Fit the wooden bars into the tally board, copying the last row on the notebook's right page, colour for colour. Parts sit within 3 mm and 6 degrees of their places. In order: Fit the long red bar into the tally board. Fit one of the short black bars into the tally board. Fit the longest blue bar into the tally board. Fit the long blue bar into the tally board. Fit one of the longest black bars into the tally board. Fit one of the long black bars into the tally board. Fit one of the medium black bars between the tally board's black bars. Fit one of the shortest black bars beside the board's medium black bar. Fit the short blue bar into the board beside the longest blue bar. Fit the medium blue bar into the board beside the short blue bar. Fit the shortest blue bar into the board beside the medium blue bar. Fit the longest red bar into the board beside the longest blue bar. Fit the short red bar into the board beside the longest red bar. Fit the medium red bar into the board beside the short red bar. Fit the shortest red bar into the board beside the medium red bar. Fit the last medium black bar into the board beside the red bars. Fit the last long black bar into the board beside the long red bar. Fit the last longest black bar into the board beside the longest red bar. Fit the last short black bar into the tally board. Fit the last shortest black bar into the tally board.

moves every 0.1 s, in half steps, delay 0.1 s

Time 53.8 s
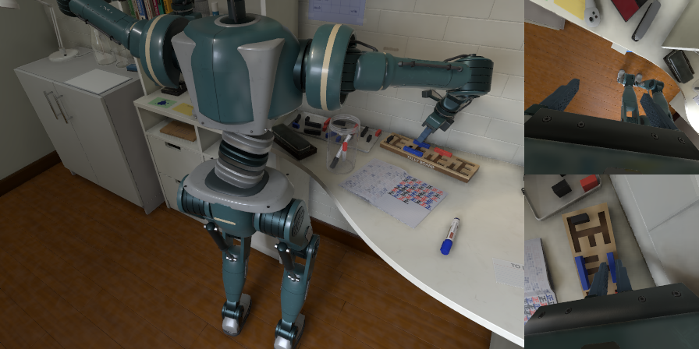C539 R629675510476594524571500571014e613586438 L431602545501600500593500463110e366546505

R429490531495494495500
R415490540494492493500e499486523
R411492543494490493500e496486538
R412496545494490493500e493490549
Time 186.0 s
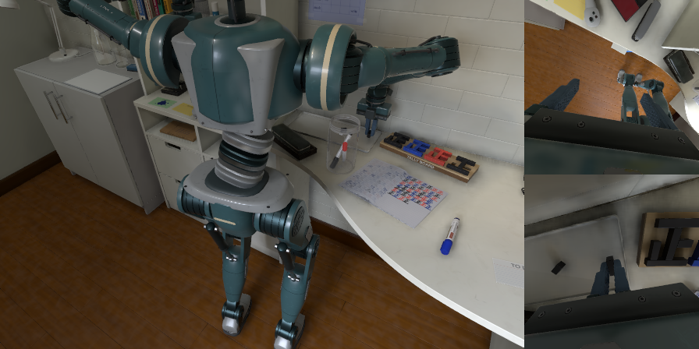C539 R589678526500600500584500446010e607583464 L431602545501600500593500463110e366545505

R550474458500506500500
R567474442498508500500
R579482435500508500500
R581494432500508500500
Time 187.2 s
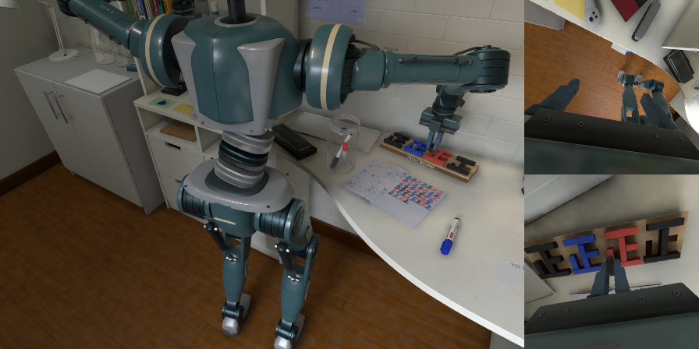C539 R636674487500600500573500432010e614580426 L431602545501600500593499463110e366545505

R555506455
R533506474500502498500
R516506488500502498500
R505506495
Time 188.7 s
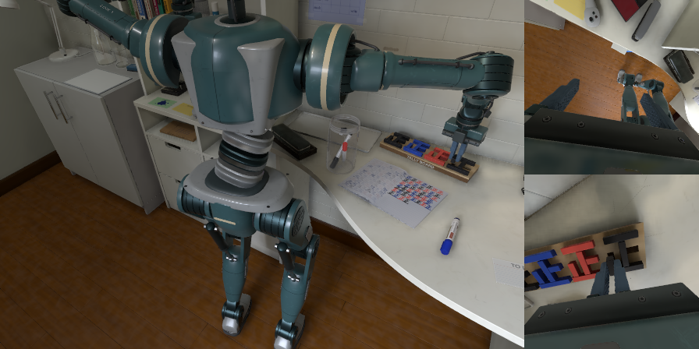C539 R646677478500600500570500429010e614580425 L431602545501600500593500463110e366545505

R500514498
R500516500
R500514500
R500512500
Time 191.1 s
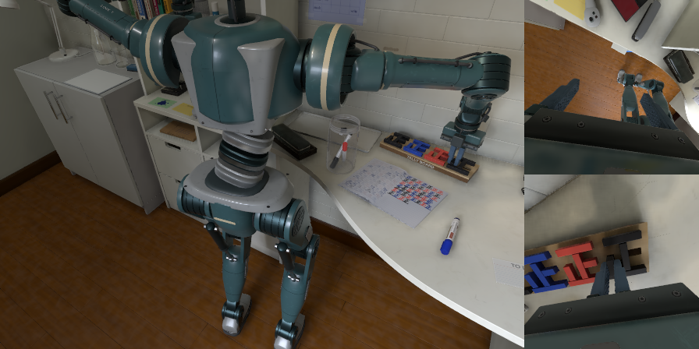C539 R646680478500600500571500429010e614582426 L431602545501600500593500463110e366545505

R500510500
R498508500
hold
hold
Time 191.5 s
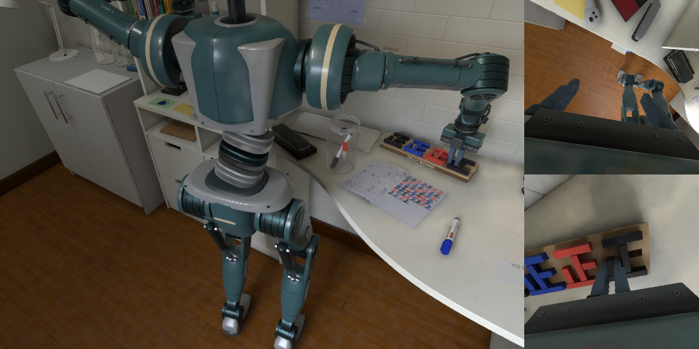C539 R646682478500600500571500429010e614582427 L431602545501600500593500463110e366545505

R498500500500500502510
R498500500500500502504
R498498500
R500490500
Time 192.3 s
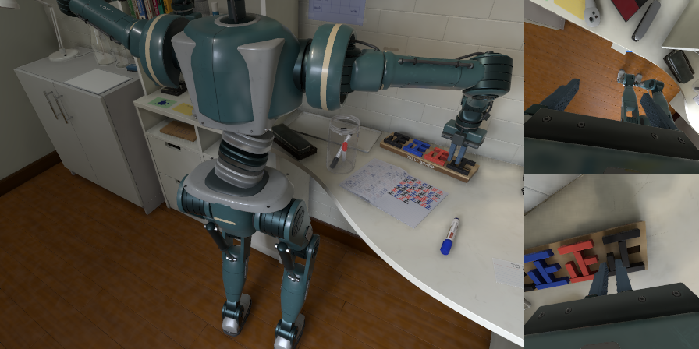C539 R645677478500600500570500429014e614581424 L431602545501600500593500463110e366545505

R459490536500512500505
R436490553500518500500
R421490567500522500500e502490534
R416492571500524500500e502490543
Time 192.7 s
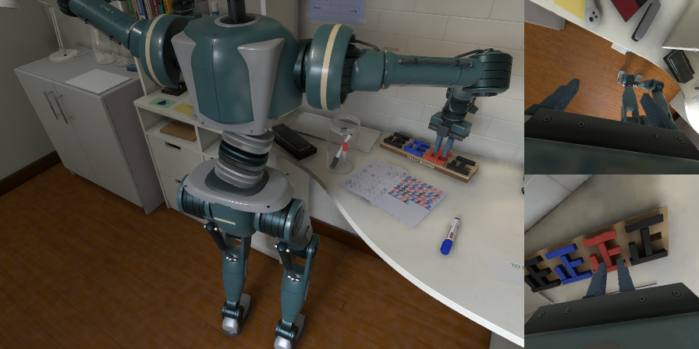C539 R633675489500600500561500421019e614579428 L431602545501600500593500463110e366545505

R416496571500526500500e499496551
R417500568500526500500e497502558
R416500571500524502500e494500563
R415502569500524502500
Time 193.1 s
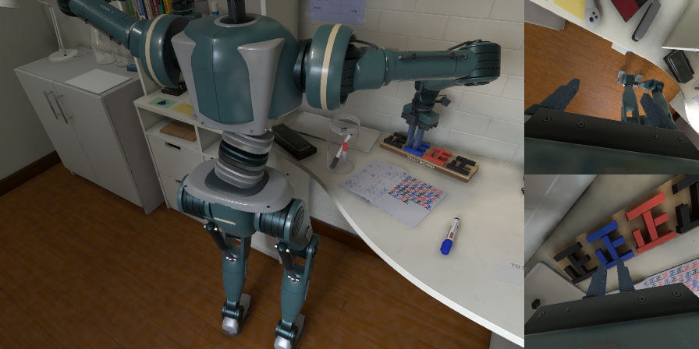C539 R615674504500600500545500411019e614579441 L431602545501600500593500463110e366545505

R415502569500526500500
R417500568502526500500
R417502568502524500500e478504573
R417502570500524502500e471504578
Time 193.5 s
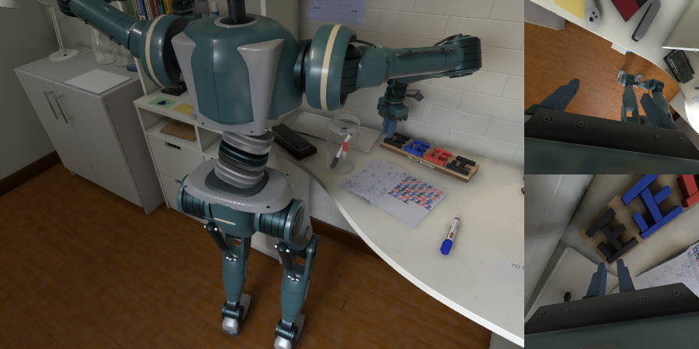C539 R597674519500600500528500404019e610580456 L431602545501600500593500463110e366546505

R417504570500524502500e465508580
R417508568500524500500
R419510566500524500500
R421510567502524500500
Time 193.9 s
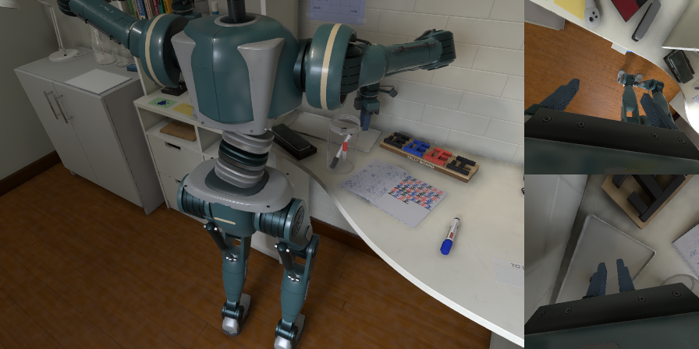C539 R579676534500600499510499401019e602583473 L431602545501600500593500463110e366545505

R433510556502520500500
R453508537500514500500e466508539
R478506519e480502521
R492506508
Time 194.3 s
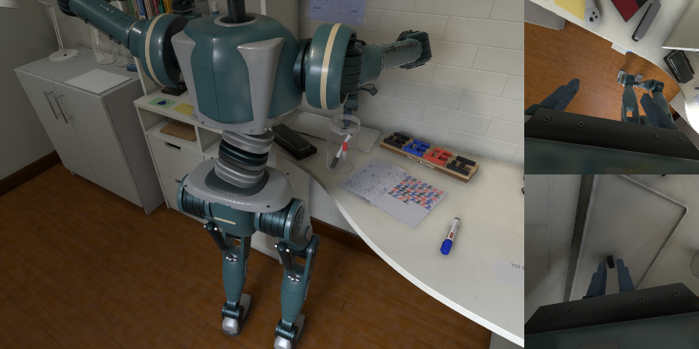C539 R569677543500600499499499400019e594586482 L431602545501600500593500463110e366545505

R500506500
hold
hold
hold
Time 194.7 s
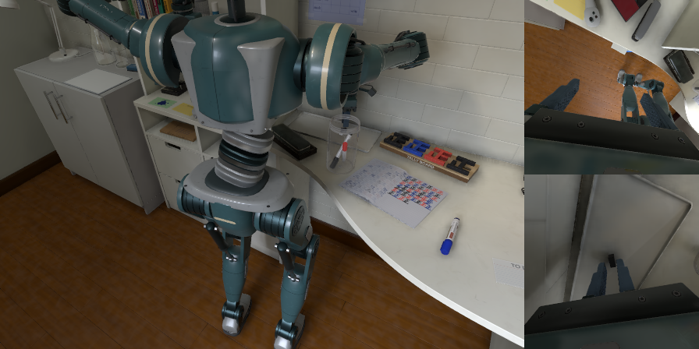C539 R569678543500600500499500400019e594586483 L431602545501600500593500463110e366545505

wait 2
R500508500500502500500
R500518498
R500526498
R502528500
R500522500
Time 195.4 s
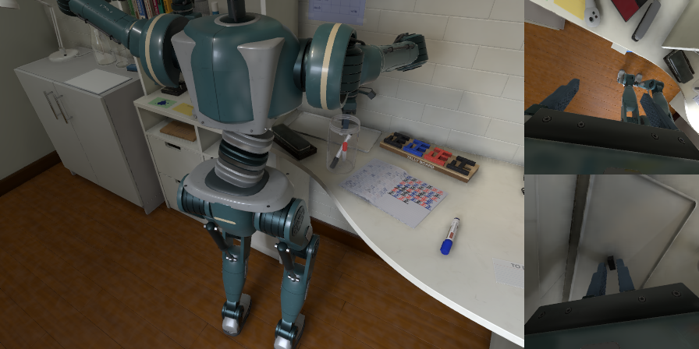C539 R569682543500600500498500400019e593589483 L431602545501600500593500463110e366545505

R500512500
hold
hold
R500500500502500500481
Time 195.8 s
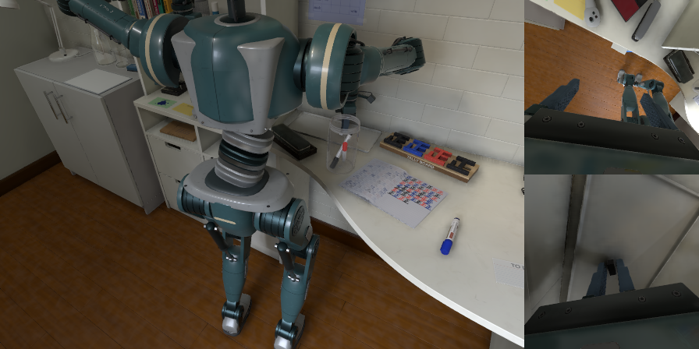C539 R569685543500600500499500400019e592590483 L431602545501600500593500463110e366545505

hold
R500500500500500500500
hold
R500498500
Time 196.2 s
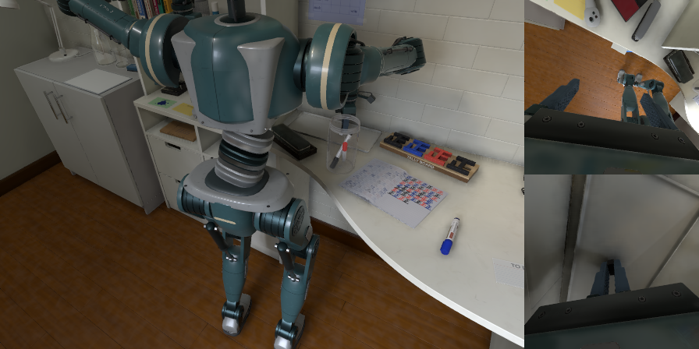C539 R569685543500600500498500400010e592590483 L431602545501600500593500463110e366545505

R500492500
R500482500
R500470500
R504464499
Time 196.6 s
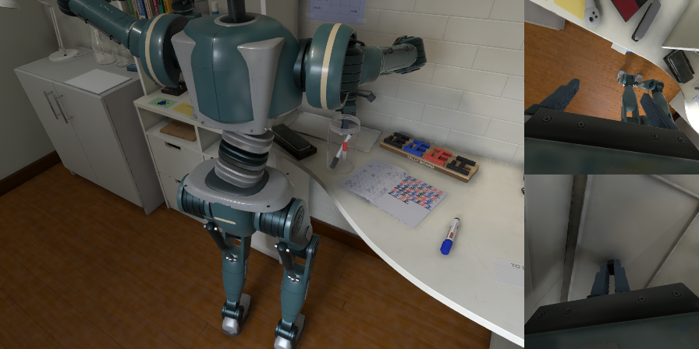C539 R569682542500600500498500400010e593588482 L431602545501600500593500463110e366545505

R514470491500504500500e517476486
R530480477500508500500e525478476
R554480457498514500500e540478452
R573478442498518500500e549476436
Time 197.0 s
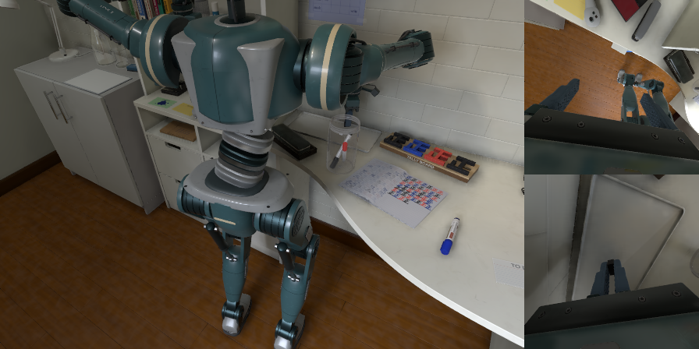C539 R573676539500600500495500400010e599584476 L431602545501600500593500463110e366546505

R581482434500520500500e549476427
R583488432500522500500
R585492433500522500500
R587498433498522500500
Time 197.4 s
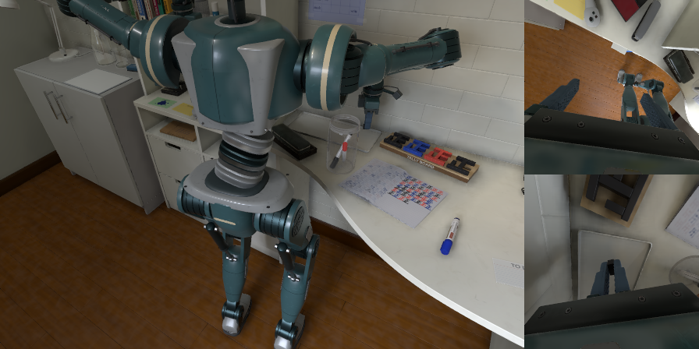C539 R591672525500600500479500402010e609580460 L431602545501600500593499463110e366546505

R585500431498520500500
R585502431500520500500e520492428
R585500433500522498500
R585500433500522498500
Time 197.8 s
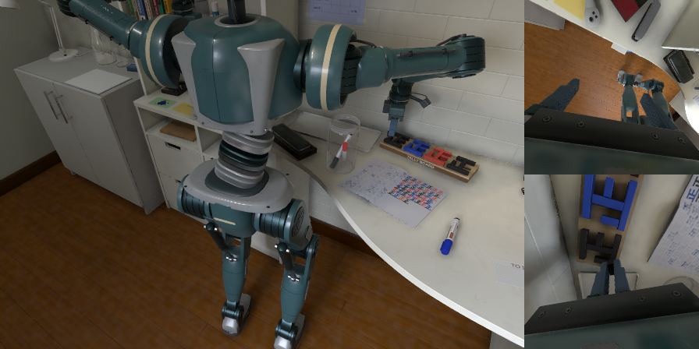C539 R609672510500600500464500407010e613579444 L431602545501600500593500463110e366546505

R585500431500522500500
R585500431500520500500
R585502433498520500500
R583506434498522500500
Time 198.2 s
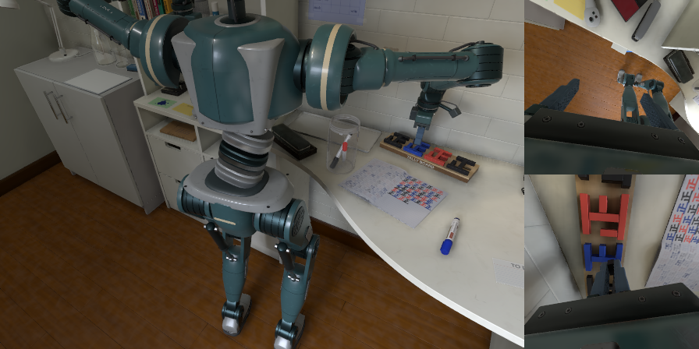C539 R627672496500600500450500414010e614579431 L431602545501600500593500463110e366546505

R583506434500522498500e501498469
R583506432500520498500e498498472
R583506434500520498500e500506482
R578508437500520500500e500508490
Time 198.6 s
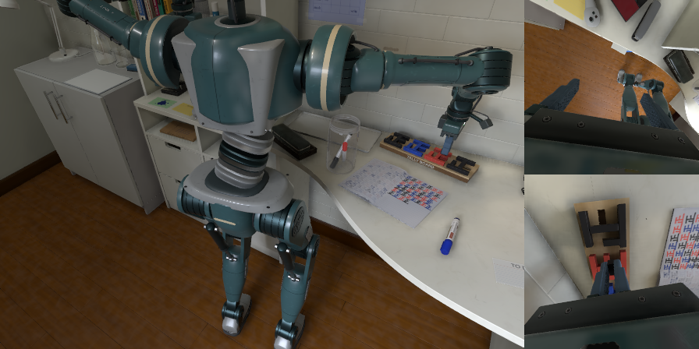C539 R645674481500600500436500423010e614580425 L431602545501600500593500463110e366545505

R558506456500514500500e500506498
R535502474500508498500
R516504488500504498500
R505506497
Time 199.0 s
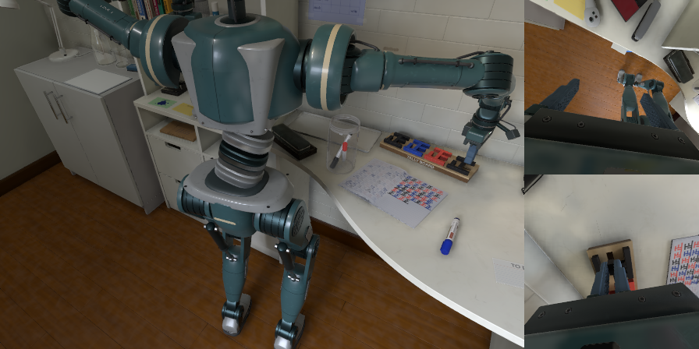C539 R656675472500600500429500429010e614581424 L431602545501600500593500463110e366546505

hold
hold
R498500500
hold
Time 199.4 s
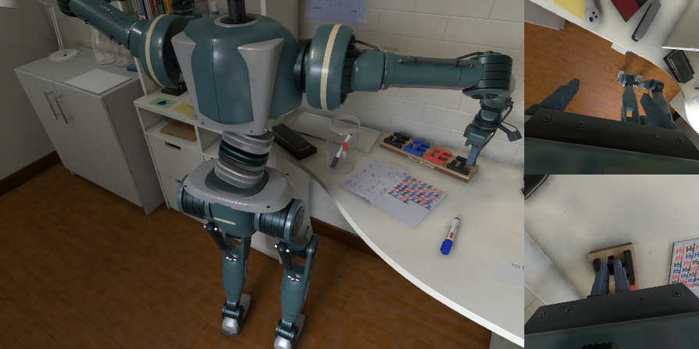C539 R656676472500600500429500429010e614581425 L431602545501600500593500463110e366546505

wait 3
R500502500
R500506500
R500510502
R500512502
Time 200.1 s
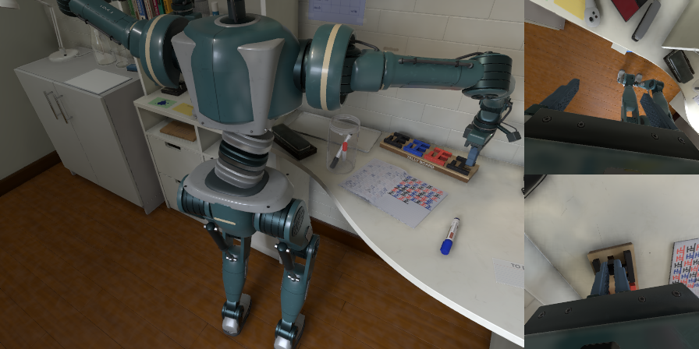C539 R656677472500600500429500429010e614581426 L431602545501600500593500463110e366546505

R500514500
R500514498
R500516500
R500512502
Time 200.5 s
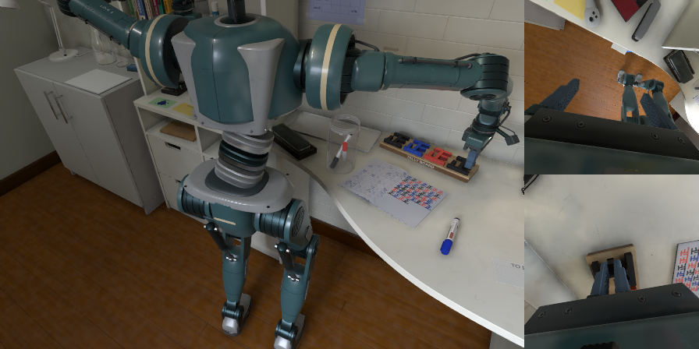C539 R656680472500600500429500429010e614583427 L431602545501600500593500463110e366546505

R498510502
R500508500
R500506498
hold
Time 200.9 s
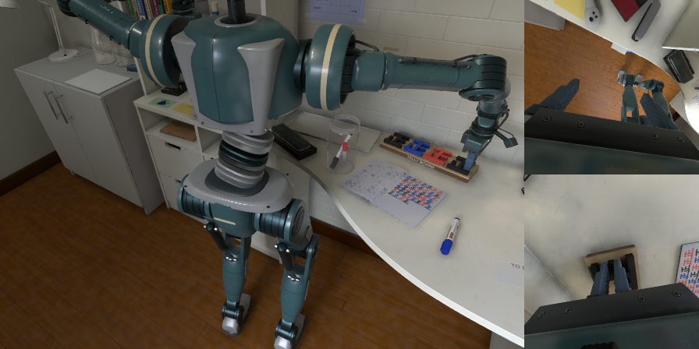C539 R656682473500600500429500430010e614583428 L431602545501600500593500463110e366546505

hold
R500502500500500500510
R500502500500500500504
R500496500
R500488500
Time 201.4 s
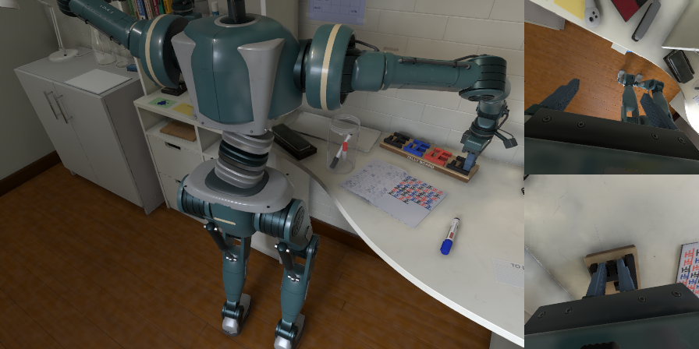C539 R656682473500600500429500430015e614583428 L431602545501600500593500463110e366546505

R500482500
R500476500
R500468500
R498462500500498500500
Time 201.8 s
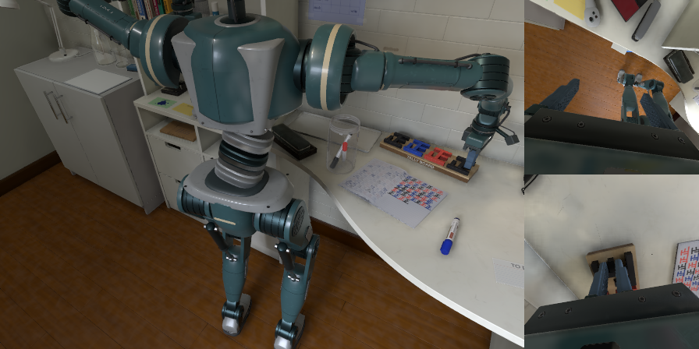C539 R656677473500600500429500429014e614581425 L431602545501600500593500463110e366546505

R495446503500492500540
R491420506500486502540
R490402509500482502540
R488400509498478500540
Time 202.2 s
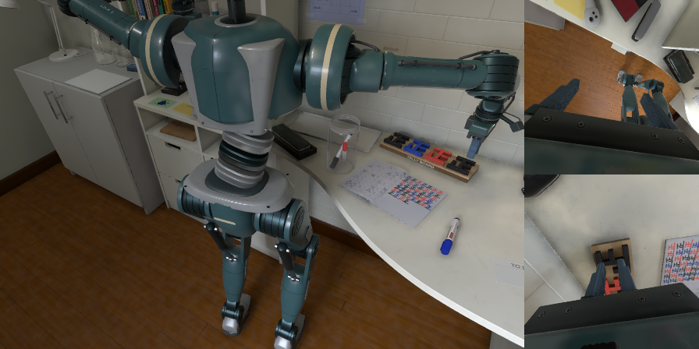C539 R655663473500600501435500424031e613577417 L431602545501600500593500463110e366545505

R484406512498472500540
R481414515500466500540
R475438518500458502540
R470472523498446502540
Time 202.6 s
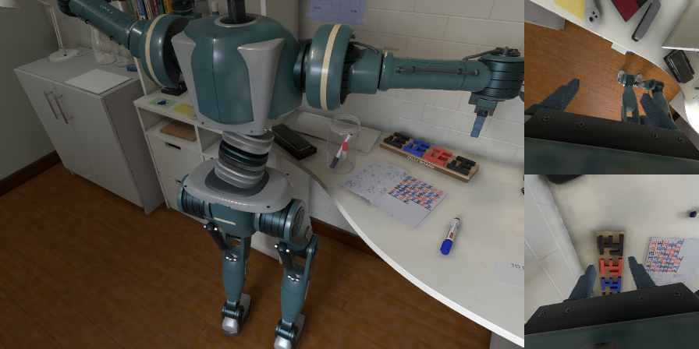C539 R651643476500600501453501412067e612576413 L431602545501600500593500463110e366545505

R465494528498438500538
R463502529500436500500
R463506527500434502500e502494510
R465510526500434502500e503492512 Le502496500
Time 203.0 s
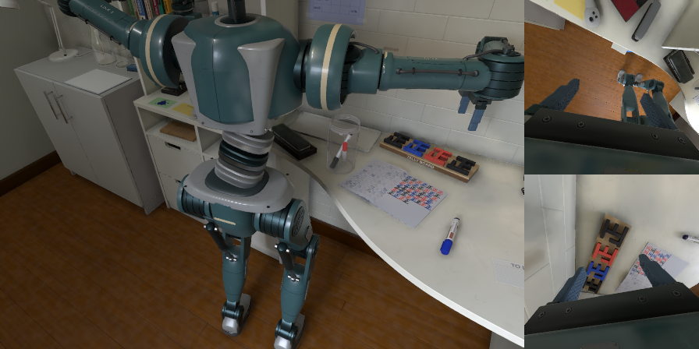C539 R644642481500600500498500400103e613575414 L431602545501600500593500463110e366545505

R465510526500436500500
R466504524500438500500
R470498521500448500500
R479492515500466500500
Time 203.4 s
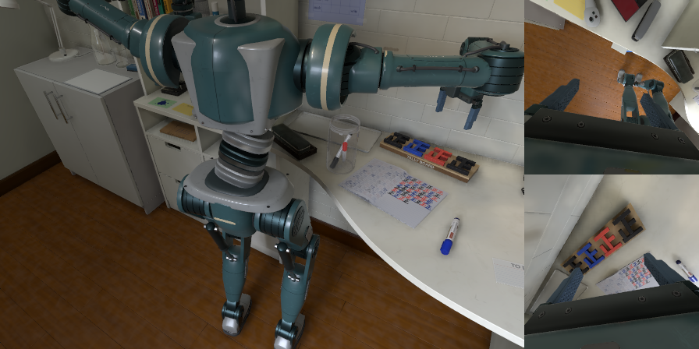C539 R637643487500600500544500410110e613574417 L431602545501600500593500463110e366545505

R490492509500482500500
R497498503
R500504500
hold
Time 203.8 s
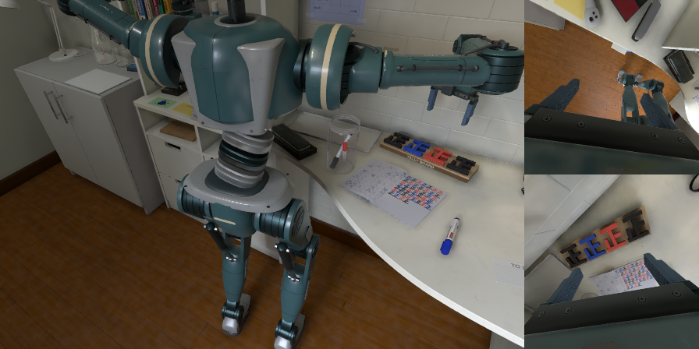C539 R634642488500600500554500416110e613574417 L431602545501600500593500463110e366545505

hold
hold
hold
hold
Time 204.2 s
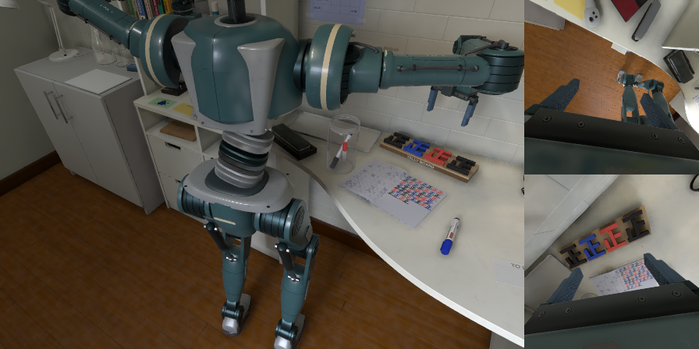C539 R635642488500600500554500416110e613574418 L431602545501600500593500463110e366545505

hold
hold
hold
hold
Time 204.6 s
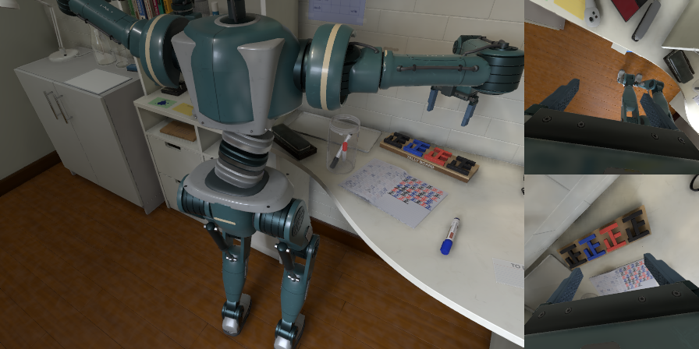C539 R635642488500600500554500416110e613574418 L431602545501600500593500463110e366545505

done
